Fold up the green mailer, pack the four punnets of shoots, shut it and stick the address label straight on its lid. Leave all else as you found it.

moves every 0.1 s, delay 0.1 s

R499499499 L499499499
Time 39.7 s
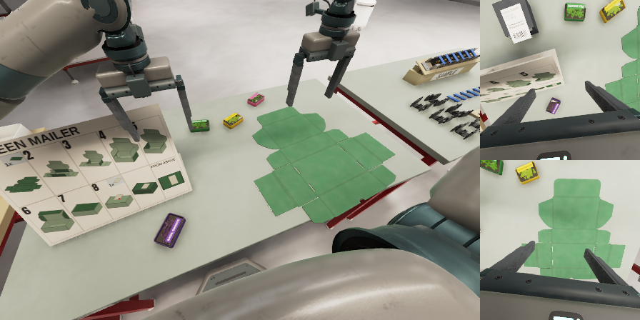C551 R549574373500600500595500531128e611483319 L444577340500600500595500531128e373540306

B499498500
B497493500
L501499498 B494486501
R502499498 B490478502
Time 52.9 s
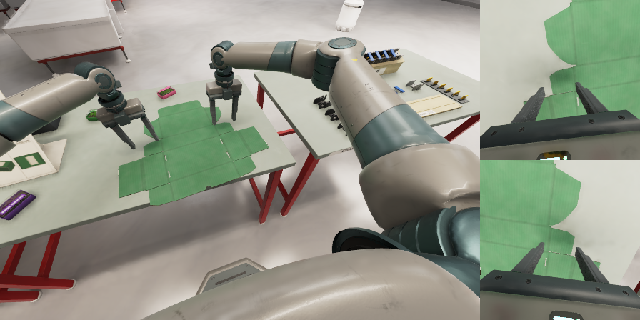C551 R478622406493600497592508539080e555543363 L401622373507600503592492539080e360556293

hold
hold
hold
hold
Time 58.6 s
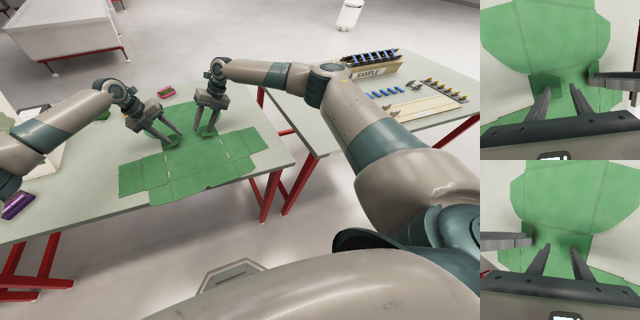C551 R454624395460590483583544535050e555555363 L427624383541590517583456535045e364568294

R541461503505500487500e510464500 L469461472494500513500
R552479499505500487505e523472498 L464479461494500513505
R561493496505500488500 L461493453494500512500e476485476
R563498493504500489510 L461498450495500511510e474486472
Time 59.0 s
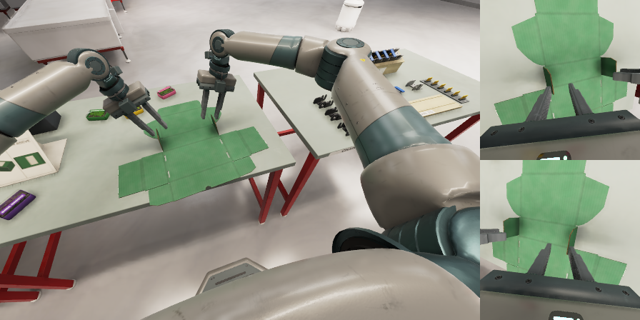C551 R467609397473596489588529537050e560542363 L417609376527596512588471537050e360556293

R563505491504500490500 L463505449495500510500e475493470
R560512489503500491509 L466513449496500509509e475499467
R558521488502500492500 L468521450496500507500
R555526488502500494511 L471527451497500505511
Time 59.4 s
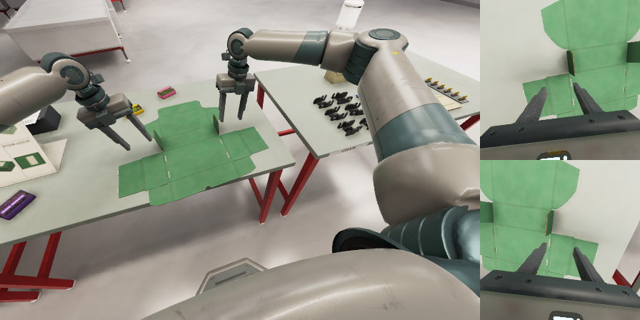C551 R488611395485599495591516538069e575538361 L404611359514599507591484539069e350553281

R554530487501499495500 L472530452497500504500
R550528488501499496500 L474529455498501504500
R535519491501500497500 L482520468498500503500
R518509495
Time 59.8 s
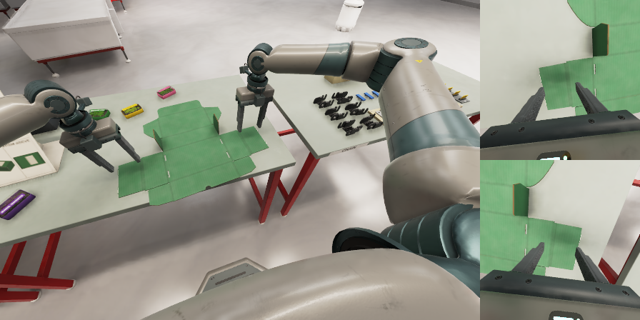C551 R507620391491600497592509539080e590542356 L393620342509600504592490539080e342556267

R505502498500500499500 L498502495
hold
hold
R499513498 L501513499
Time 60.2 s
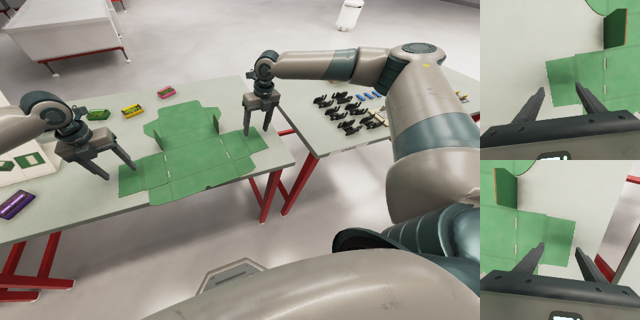C551 R512623390493600497592508539080e593543355 L391623338507600503592492539080e340557264

R498525498e493510504 L501525499500501500500
R498529498 L501529499
R497520499 L502520500
R495509497 L505509501
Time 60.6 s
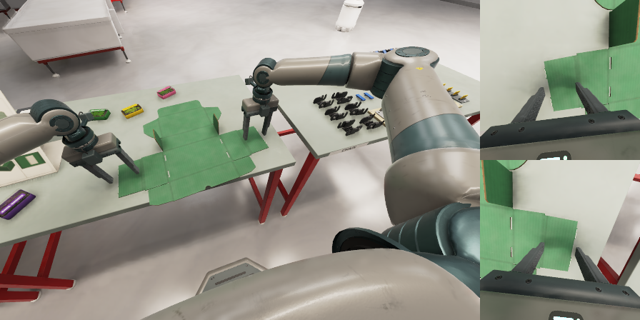C551 R511630389493600497592507539080e591545356 L391630338507600502592492539080e341560264

R492502495 L509502502
R490501494 L512501503
R490501494 L511500504
R492500496 L508500503
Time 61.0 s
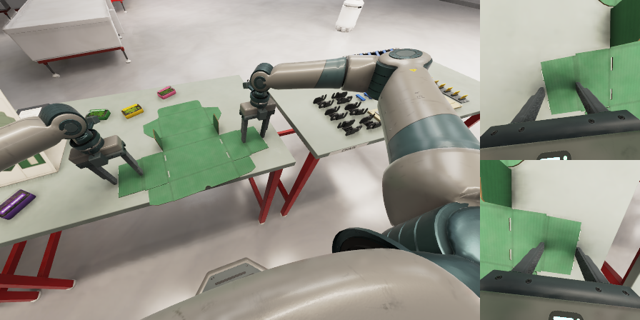C551 R509632389494600497592507539081e589546357 L393632339506600502592493539081e342561266

R493498496 L508498503
R493493496 L508493502
R493488496 L508488503
R491482495 L510482503
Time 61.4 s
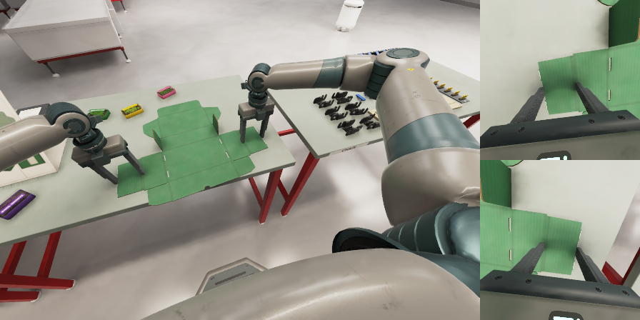C551 R509632388495600498592505539083e589546357 L394632339505600502592495539082e343561267

R490480494 L511480503
R488479493 L513479504
R486482493 L514481504e502491506
R486485493 L514485504
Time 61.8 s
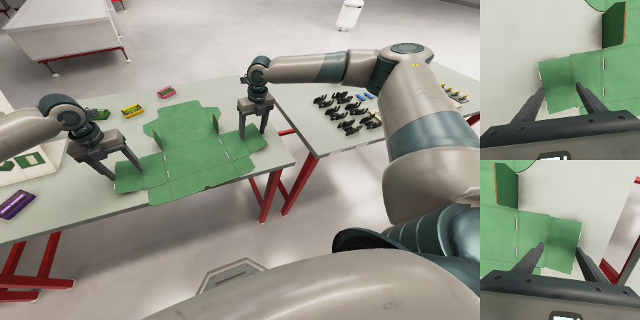C551 R508625388496600498592505539083e588543357 L394625340505600502592495539083e343559269

R488491494 L512491504
R495501497 L506501501
R502511500 L499511498
R507519502 L494519496
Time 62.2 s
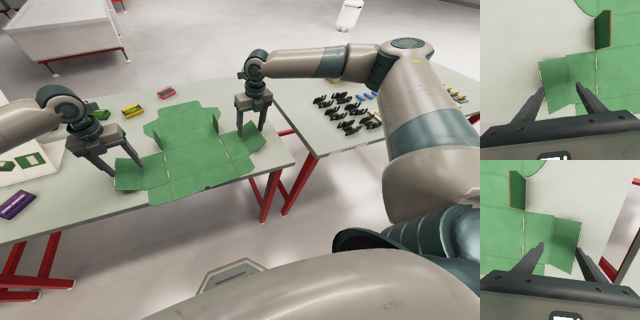C551 R506621388496600498592504539082e587541358 L396622341504600502592495539082e343556271

R508522502 L492522495
R508520502 L493520496
R507518501 L493517496
R506512501 L495512497
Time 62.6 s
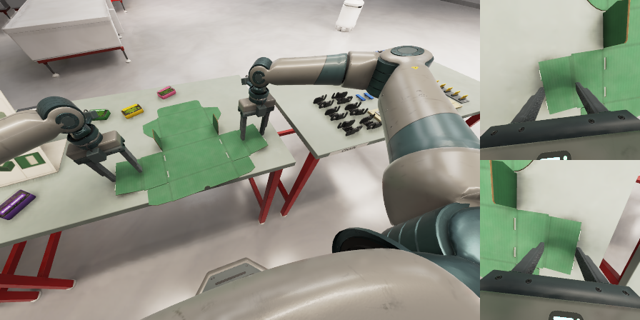C551 R509629388494600497592506539080e590546356 L393629339506600502592493538080e342560266

R503508500 L498508498
R497503498 L504503500
R493500496 L507501502
R492499496 L508499502
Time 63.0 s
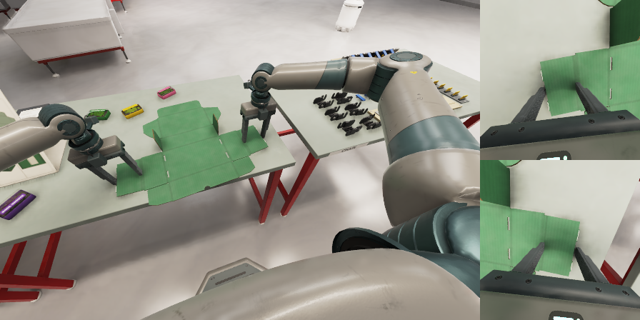C551 R510632389493600497592507539081e591548356 L392632339507600503592493539081e341561265

R494497497e495497502 L507497502
R497490498e498493501 L506490501
R496482497 L507482501
R493475495 L509474502
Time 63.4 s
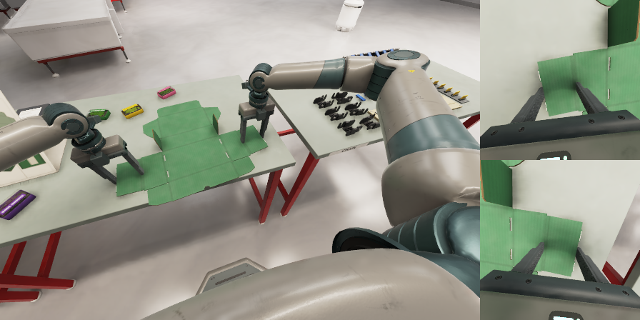C551 R509631388494600497592507539081e589547356 L393631339506600502592493539081e342561266

R489472494 L512472504
R485472493 L516472506
R481475492 L519475507
R479480490 L522480508
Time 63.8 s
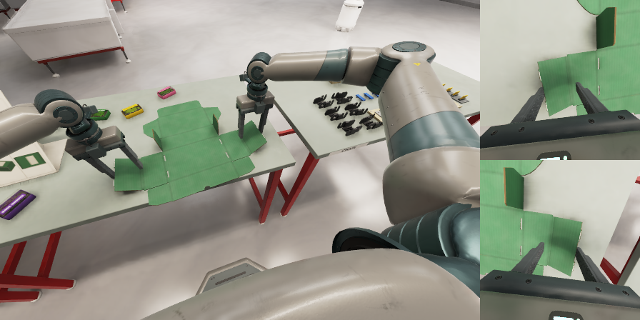C551 R506623387494600497592507539081e588542357 L396623340506600502592493539081e343558269

R478486489 L522485509e509493517
R484492491 L517492506e507494513
R492496496 L509497503e504498507
R508500502 L494501496e497501495
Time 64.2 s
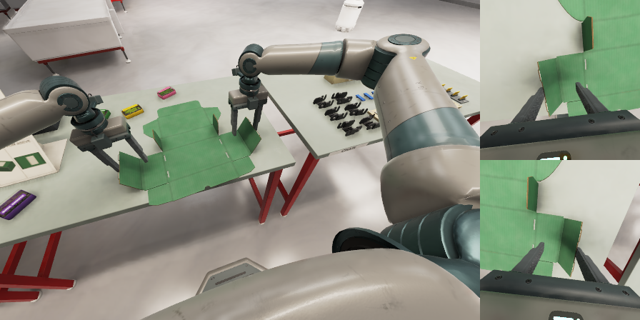C551 R499617384494600497592507539081e584540359 L403617343507600502592493539080e346555275

R521502505 L482502488
R533502495e528501490 L481502473
R535499478e535497486 L492499459
R527497459 L512496452
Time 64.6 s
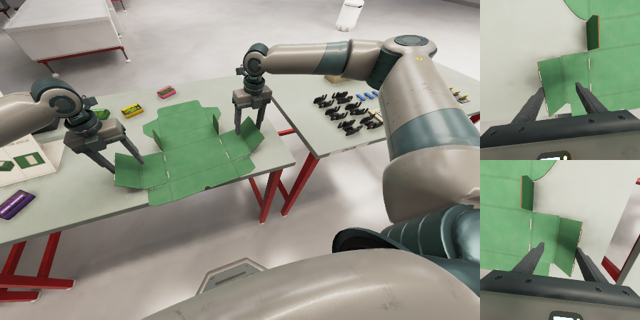C551 R505618385493600497592507539080e589540356 L399618339507600503592492539080e343554269

R513497447 L529496454
R497500445 L542500464
R485504448 L547505475
R473510454 L552511487
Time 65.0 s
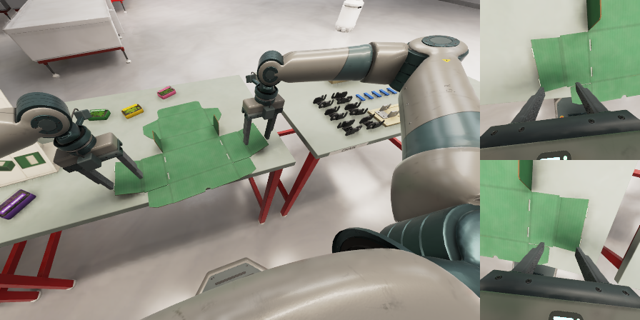C551 R511617370493600498592507539080e598539353 L406617325507600504592492539080e339555264

R467514460 L552514496
R474511473e474503511 L538511501
Re485501506 Le509502515
R496500495 L505500499
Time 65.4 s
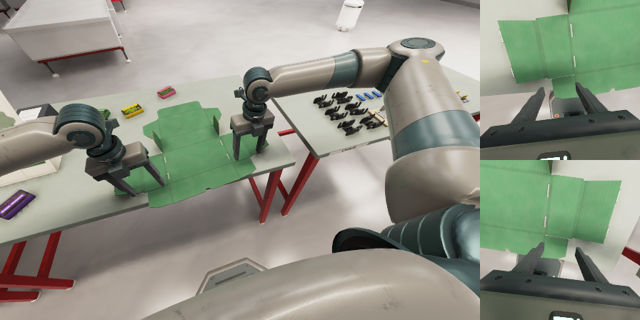C551 R501621355493600497592507539080e590541356 L423621321507600503592493539080e346559275

hold
hold
hold
hold
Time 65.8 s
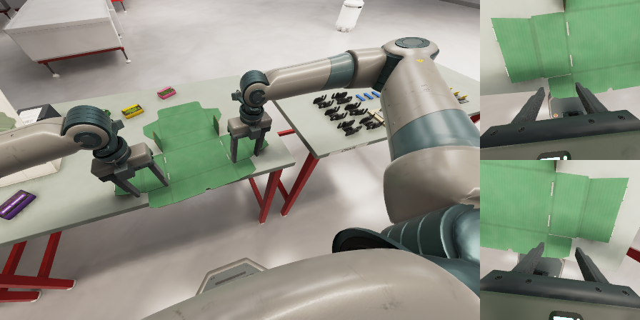C551 R500622354493600497592507539080e589541357 L424622322507600503592492539080e347558276

hold
R501499500 L499499499
hold
hold
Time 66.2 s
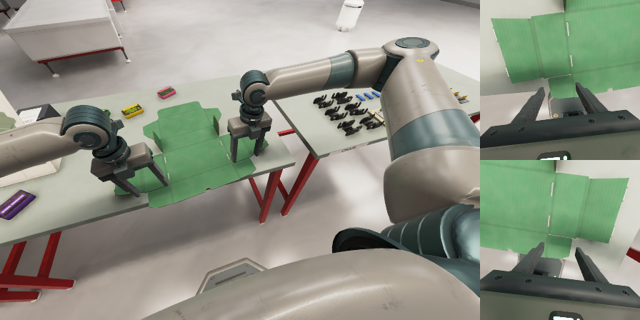C551 R500622354493600497592508539080e589541357 L424622322507600503592492539080e347558276

hold
R500517495 L501517496
R500533491 L502532493501499500500
R500535490 L503535493
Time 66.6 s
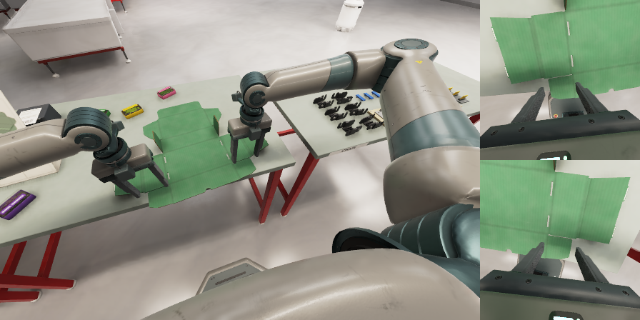C551 R500624354493600497592508539080e589542357 L424624321507600503592492539080e346559275

R498523494 L503523497
R495509496500500501500 L506510501
R493503495 L509503503
R490502494 L511502503500500500500
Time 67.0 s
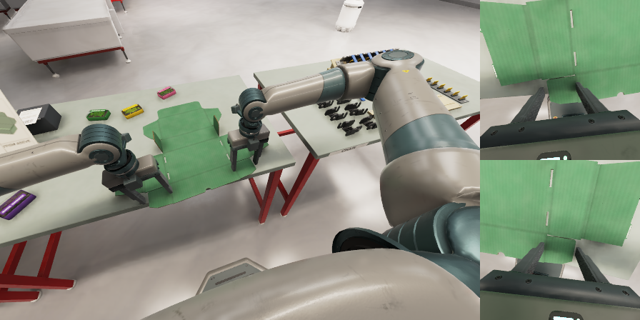C551 R500632352494600497592507539081e587548358 L425632320506600503592493539081e347565275

R490501494 L511501504
R492500496 L508500503
R493499496 L507498502
R493495496 L507495502
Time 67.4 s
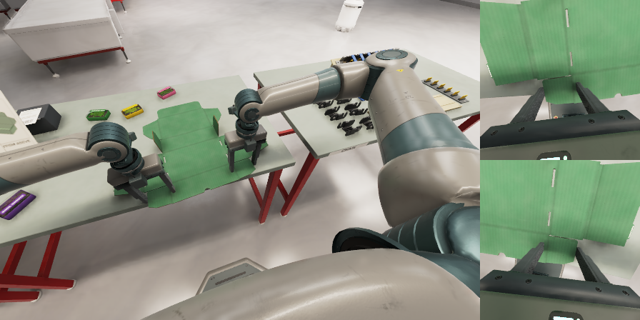C551 R498632351495600498592505539083e584548359 L426632321504600502592495540082e349565278

R493491496 L507491502
R493486496 L508486502
R492484495 L509484502
R491485495e498492501 L509485502
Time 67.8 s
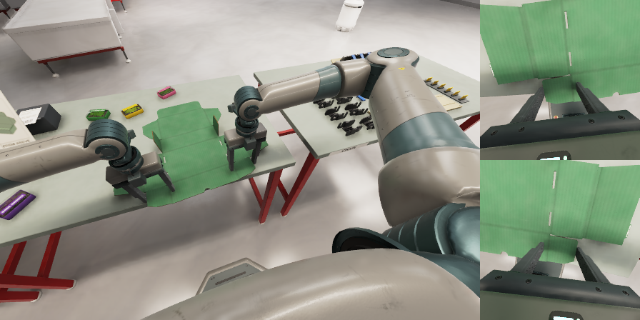C551 R498629351495600498592505539083e584546359 L427630321504600502592495540083e350564278

R492489495 L509489503
R495497496 L506497501
R498506498 L502505500
R501511499 L499510499
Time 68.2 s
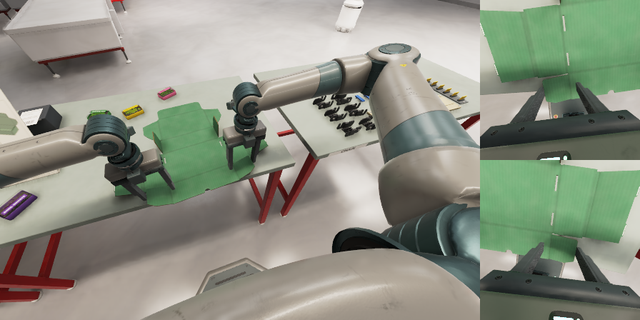C551 R497628351495600498592505539082e583544359 L427628321504600502592495539082e350563280

R503511500 L498511498
R504509500 L497510497
R505508500 L496509497
R504507500 L496507497
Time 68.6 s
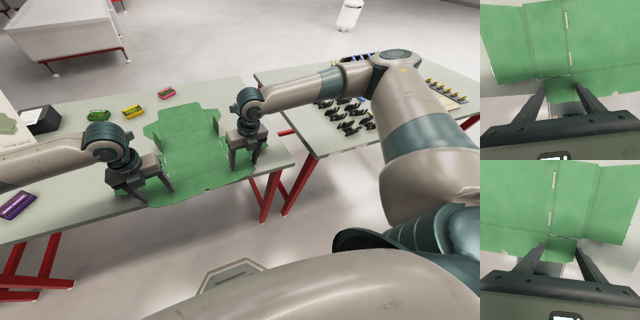C551 R498632351493600497592507539080e586547358 L426632321506600503592493539080e349565277

R502505500 L498505499
R497502499 L503502501
R494502497 L507501502
R493500497 L507500503
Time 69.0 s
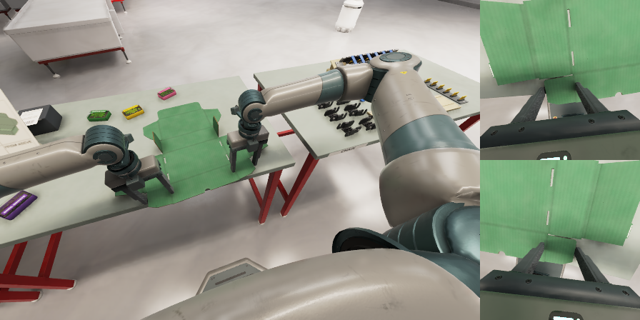C551 R499633352493600497592507539081e587549358 L425633321506600503592493540081e348566276

R494498497 L506498502
R495492497 L505491501501500498500
R494484497499499503500 L506484501
R492477495499499504500 L508477502502500496500
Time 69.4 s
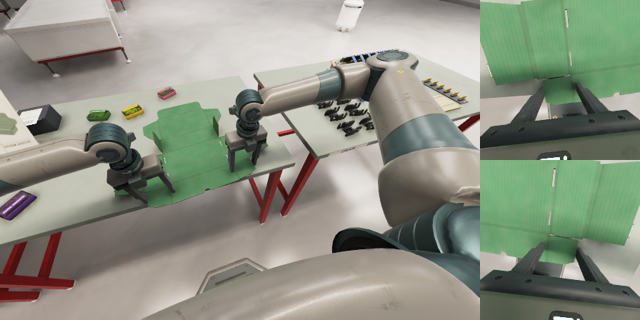C551 R498632351494600497592507539082e585548358 L427632321506600503592493540081e349566277

R489473494498500506500 L511474503503500495500
R486474493497500506500 L514473505503500493500
R484475492497500507496 L517475506503500493496
R481480491497500508506e498492500 L520480507503500492506
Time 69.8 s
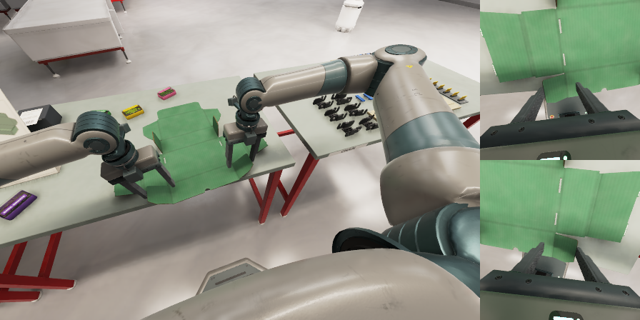C551 R495623350489599495592512539081e586545358 L429623322511599505591488540080e348562277

R479485490496500509490e498497500 L522485508504501492490
R477490489496500510490 L523490509505501490500e501503501
R475496488495500512485 L525496510506500488488
R473503487494500514500 L527503511506500486500
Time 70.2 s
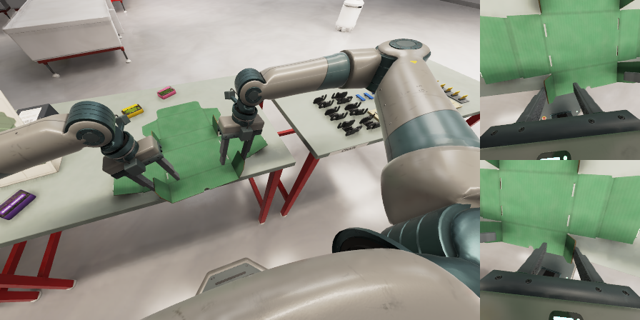C551 R487617347479597491590523538056e586542358 L437617325521597509590477538056e349561279

R472510487493500515491 L528510511506500485492
R474518488494500515500 L527518511506500486500
R477522489495500513500 L523522509506500488497
R484523491497500509500 L517523507504500491500
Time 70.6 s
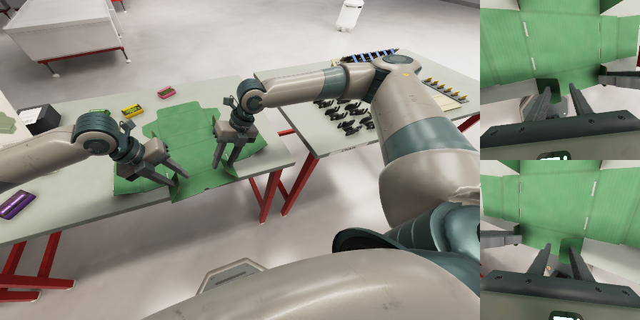C551 R478621343463591484584541536047e587550357 L446621329537592516584460536045e349567276

R489520494498500505500 L511521504503500494500
R495514496499500503500 L506515502
R498505498500500501503 L502505499501500500500
R504485501501500498500 L497485497499500503500
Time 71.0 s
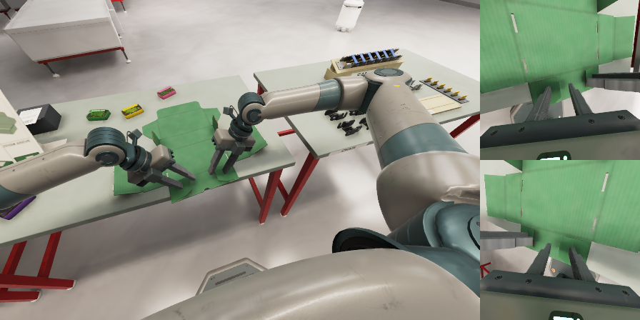C551 R474627342457588482581547535049e587557357 L450627331543588519581453535045e349575274

R511464504502499493495e497468504 L490463495497500506500
R520447508504498490500 L483447495496502510500
R525446508507494488500 L481447498497506513504
R523465506509482490500 L491465516501517512500
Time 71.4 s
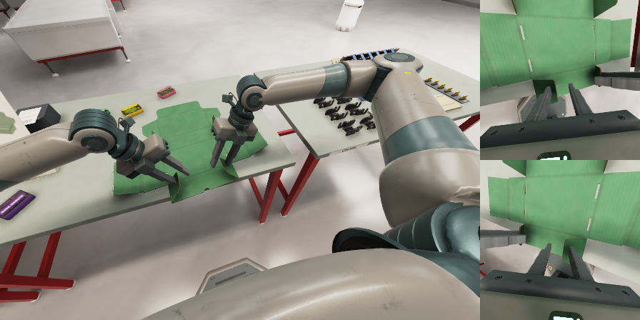C551 R479615343465592484584539537045e587549357 L446615330535592516585461535045e349567277

R517484504509470493506 L503483539505529510504
R512498503509462495500 L513498555507537508500e534491543
R510502502509460496509 L517502561508540508512e539492545
R510502501509459496500 L518502561510540507500e540492542
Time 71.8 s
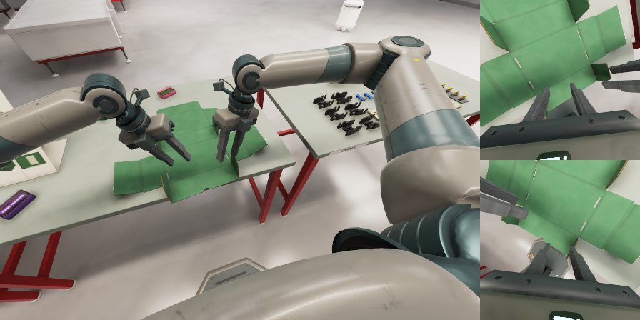C551 R484610345478596485568526568060e585541358 L447610344529595510596471502065e356559288

R510501500509459496509 L517501560510540507512
R510501501509459496500 L517501560511540507500
R509501502510459496509 L517502561511540507512
R509502503510459496500e487493503 L517503561511539507500
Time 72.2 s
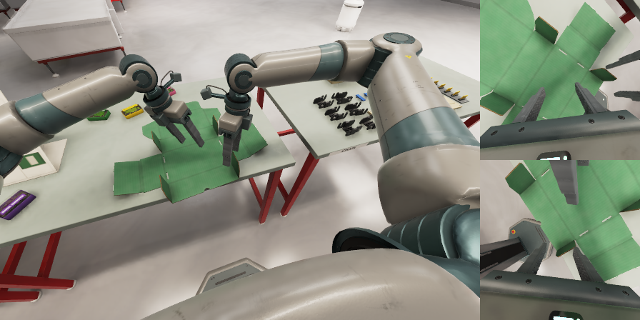C551 R488610346489599488527515595078e580540359 L453611365525597507586481453089e371556303

R509501503509459496509 L516502562511539507512
R509501503509459496500 L516501562511539507500
R508501503509462496513 L515501558511538507519
R505501501506473498500 L511501540508526505500
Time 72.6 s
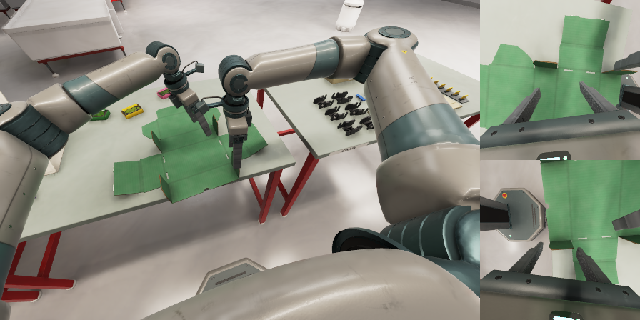C551 R491611347498600496477504597099e577537360 L459612387521597507554494416116e389554314

R502500500 L505500519505513503500
L500499505
hold
hold
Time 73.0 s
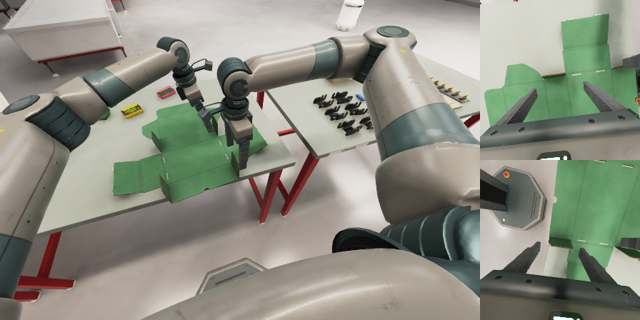C551 R492611347499600499461500592100e576537360 L461612394519598508539500408120e399553319

R500499499
hold
hold
hold
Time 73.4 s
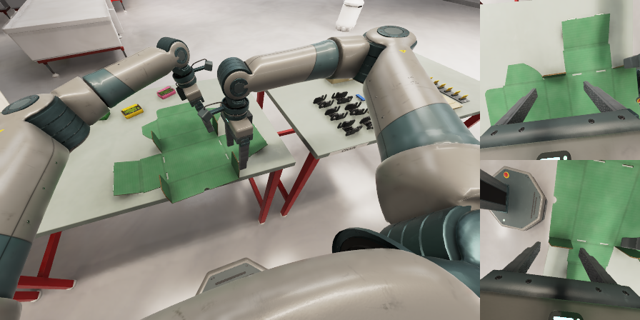C551 R492611347499600499461500592100e576537360 L461612395519598509539500408120e399553319

R499499498
R499499497 L499498498
hold
R499499498
L500499498
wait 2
R499510500501500499500 L499518499
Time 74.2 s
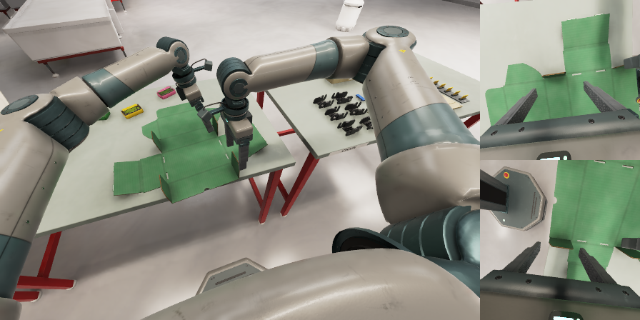C551 R492611347499600499461500592100e576537360 L461612394519598509539500408120e399553319

R498521500 L498536499e503518500
R498528501 L498549499
R498526501 L498545500500500500500
R499519501 L499536499
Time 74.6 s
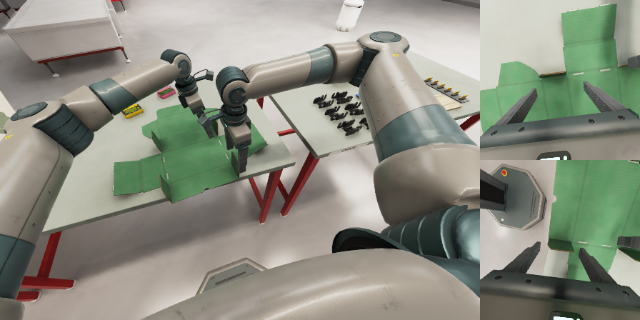C551 R491617348500600500461500592100e574540361 L460622395519598508539500408120e399557319

R499513500 L500525499
R498507502 L500517499
R497504505 L499511499
R496503509 L499512499
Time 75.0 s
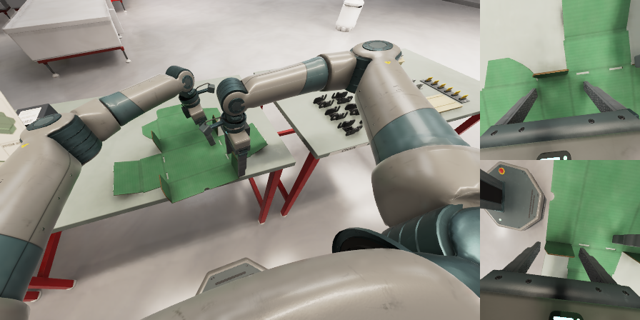C551 R491623348500600500461500592100e574544361 L460631395519598508539500408120e400563318

R495502511
R495497510
R495491510e496493501
R493484513e496488500
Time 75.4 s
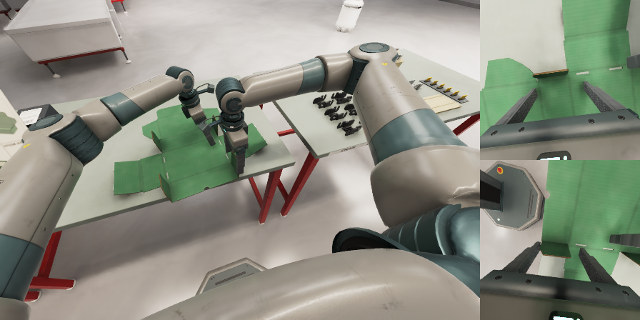C551 R490624352501600500461501592101e572545362 L460632396519598508539500408120e400563319

R492481517
R490481521
R489481524
R490486523
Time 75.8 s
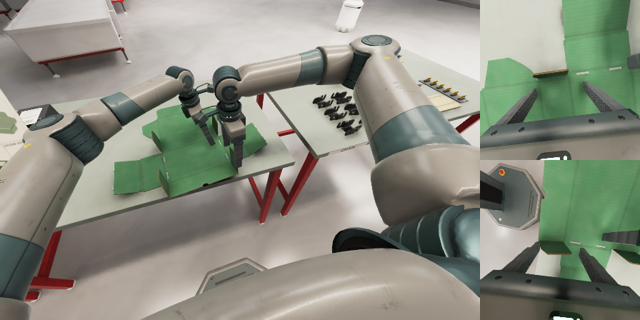C551 R488618356501600498461502592102e571541363 L460631396519598508539500408120e401563320

R494491515 L500510498
R503492493 L500501498
R510492470502500502500 L497492497500500501500
R504495456500500508500 L480487490499500504500
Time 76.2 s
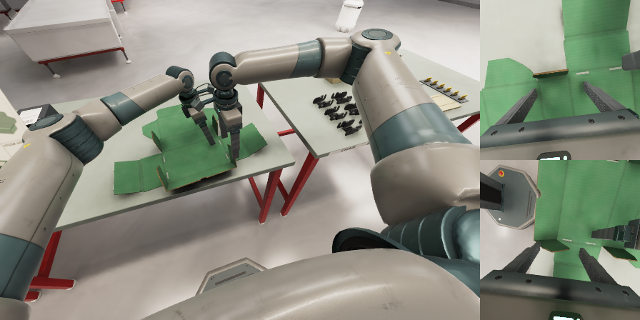C551 R486613360501600498461502592100e570538362 L460631396519598508539500408120e401563319

R490500453496500514500e520511496 L461484482497500506500e476485492
R472510459493500519500e515525498 L447486475496500508500
R459521466491500521505e507534499 L443493474496501509500
R451529472491500520500 L443500474496501509500
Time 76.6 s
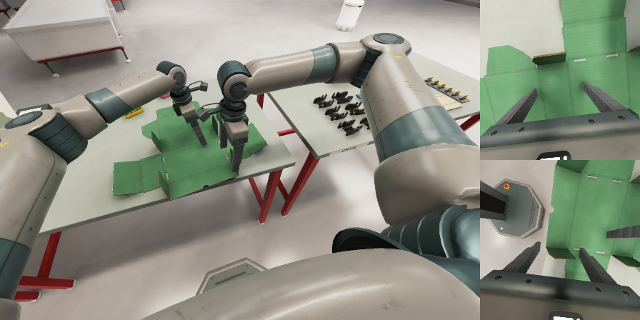C551 R484613345487599495461499592100e576541360 L449628390513599506540500408120e393559316

R447531475491500519497 L445503476496500509500
R444528476492500517500 L456505480496500507500
R444525476494500516500 L469506485497500505500
R449521479496500512500 L484508492498500503500
